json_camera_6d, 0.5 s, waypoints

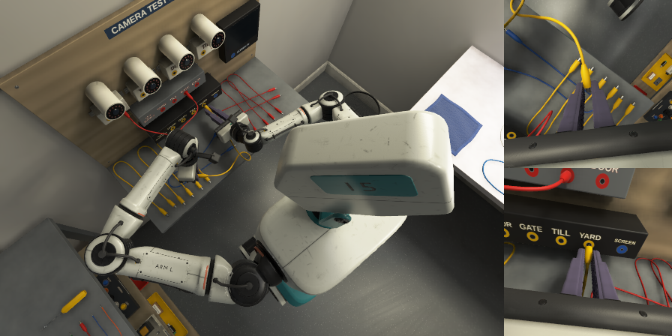R -167 -228 1093, -66 -53 54, 72 -64 26, 13. L -195 25 946, -5 34 94, -1 94 -34, 12. Base. Camera 1038, 4 -34 -94
{"right": {"position": [-0.167, -0.228, 1.093], "rotation": [-0.208, -0.556, -0.804, 0.721, -0.643, 0.258], "gripper": 0.013}, "left": {"position": [-0.195, 0.025, 0.946], "rotation": [0.999, 0.029, 0.038, -0.014, 0.939, -0.343], "gripper": 0.012}, "base": [0.000, 0.000, 0.000]}

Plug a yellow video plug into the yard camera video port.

{"right": {"position": [-0.167, -0.229, 1.092], "rotation": [-0.202, -0.552, -0.809, 0.719, -0.645, 0.260], "gripper": 0.000}, "left": {"position": [-0.196, 0.024, 0.947], "rotation": [0.999, 0.029, 0.036, -0.015, 0.939, -0.344], "gripper": 0.000}, "base": [0.000, 0.000, 0.001]}
